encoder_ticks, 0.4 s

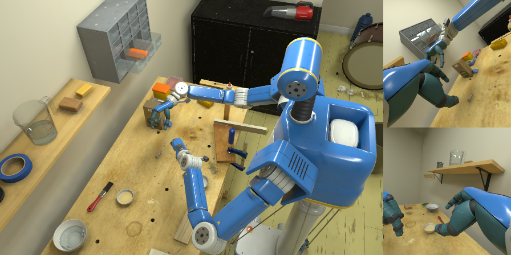R joints 39 26 -17 71 98 -58 -27, 659 -49 295, -11 73 -68, 73 52 44, 32, tips 15 14 124, 15 79 125, 6 44 74. L joints 33 48 -53 117 20 -34 38, 545 16 239, 35 -32 -88, -64 61 -47, 29, tips 15 -17 124, 15 -77 126, 6 -44 75. Torso joints 816. Base. Camera 147 856 1436, 24 -62 -75, -94 -33 -2
2488,2349,1852,2857,3167,1393,1739,32,15,14,124,15,79,125,6,44,74,2426,2594,1450,3378,2277,1656,2481,29,15,-17,124,15,-77,126,6,-44,75,816,0,0,2048

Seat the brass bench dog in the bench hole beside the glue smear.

2449,2394,1780,2935,3065,1446,1679,32,15,14,124,15,79,125,6,44,74,2442,2588,1336,3393,2184,1631,2386,29,15,-17,124,15,-77,126,6,-44,75,816,0,0,2048
